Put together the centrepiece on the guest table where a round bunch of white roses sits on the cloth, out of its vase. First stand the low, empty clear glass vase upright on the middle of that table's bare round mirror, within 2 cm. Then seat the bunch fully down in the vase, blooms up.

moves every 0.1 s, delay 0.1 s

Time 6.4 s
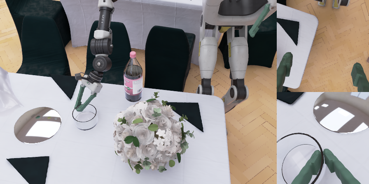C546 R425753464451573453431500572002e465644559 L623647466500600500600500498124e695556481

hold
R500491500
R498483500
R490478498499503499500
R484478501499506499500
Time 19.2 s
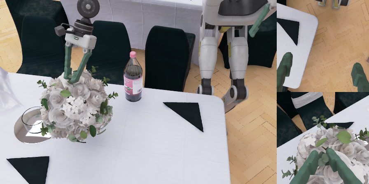C546 R436665426470583453416501554015e468597535 L623647466500600500600500498124e695556481

R448492515500505501500
R448493515500505501500
R447495516500506501500
R448495516500506501500
R451496515500505501500
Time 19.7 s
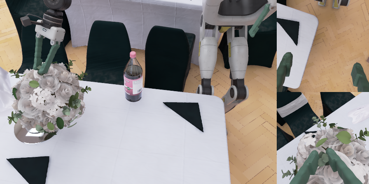C546 R408662435466583455421501561015e468596534 L623647466500600500600500498124e695556481

R455496513500504502500
R462497512501504502500
R469499510
R478499507500503501500
R485499505
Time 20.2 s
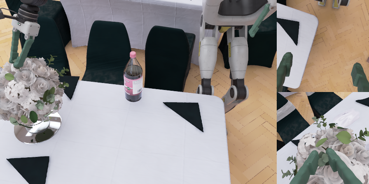C546 R386661442463583458425501566015e471596524 L623647466500600500600500498124e695556481

R492498502
hold
R501499500
hold
hold
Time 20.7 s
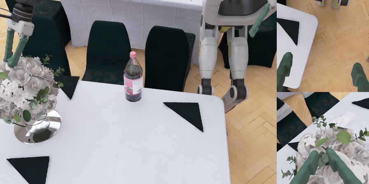C546 R381661443462582458427500568015e472597521 L623647466500600500600500498124e695556481

R500504500501500500500
R500510500
R500515500502500501500
R501518501
R501518501
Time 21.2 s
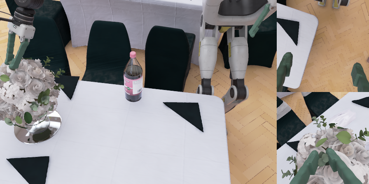C546 R381665443461583460427499568015e472598521 L623647466500600500600500498124e695556481

R501517501501500500500
R500514501
R501512500
R501510500
R500509501
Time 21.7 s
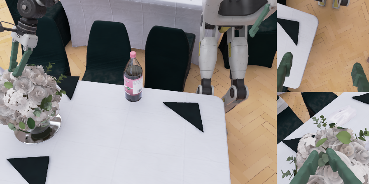C546 R381674443461583461427498568015e470602521 L623647466500600500600500498124e695556481

R500509501
R501508500
hold
hold
R500500501
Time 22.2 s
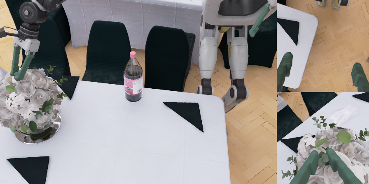C546 R382678443461583461427497568015e470603522 L623647466500600500600500498124e695556481

hold
R499501500500500500540
R500501500500500500540
R500500500500500500540
R500499500500500500537
R500498500
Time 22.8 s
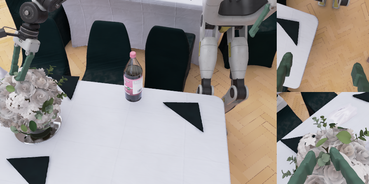C546 R381678443461583461427497568037e470603522 L623647466500600500600500498124e695556481

R500498500
R500497500
R501491501e500498501
R503483503e499496505
R505474505
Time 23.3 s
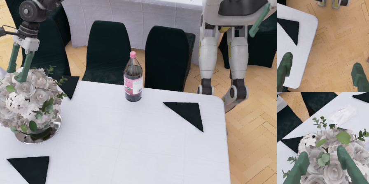C546 R382676443461583461427497568060e470603522 L623647466500600500600500498124e695557481

R507467507
R510461510
R512458512
R512460512
R510464511
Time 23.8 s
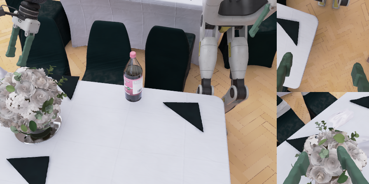C546 R386658448461583461427497568060e469595530 L623647466500600500600500498124e695557481

R508472509
R506481506
R503491503
hold
hold
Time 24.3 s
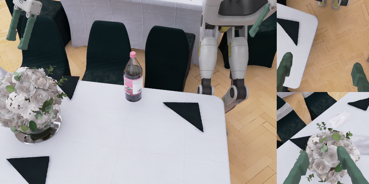C546 R390645452461583461427497568060e470589534 L624647466500600500600500498124e695556481

hold
hold
hold
hold
hold
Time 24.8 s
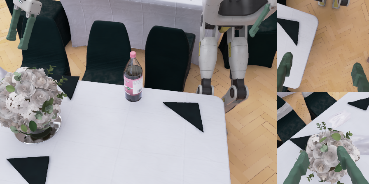C546 R390645452461583461427497568060e470589534 L623647466500600500600500498124e695556481

hold
hold
hold
hold
hold
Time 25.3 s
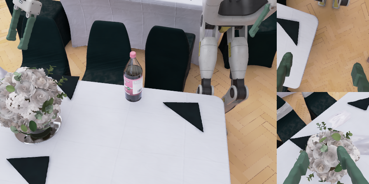C546 R390645452461583461427497568060e470589534 L623647466500600500600500498124e695556481

done
